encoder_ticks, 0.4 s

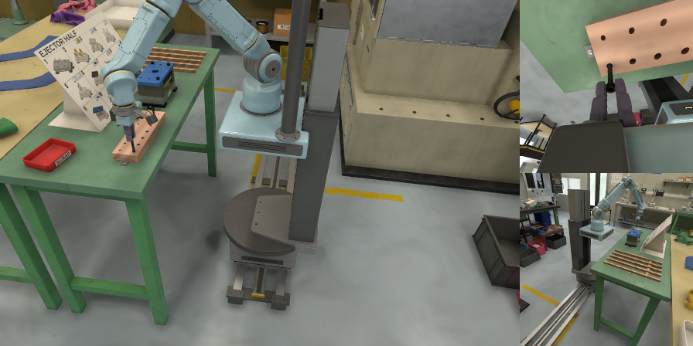R joints -43 38 5 100 -17 48 38, 420 385 912, 1 1 -100, 1 -100 -1, 12. Torso joints 515. Base. Camera -92 1323 1597, 8 -77 -63, -99 -14 4
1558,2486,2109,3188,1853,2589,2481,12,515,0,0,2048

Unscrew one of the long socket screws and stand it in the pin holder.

1557,2487,2109,3189,1854,2585,2482,27,515,0,0,2048
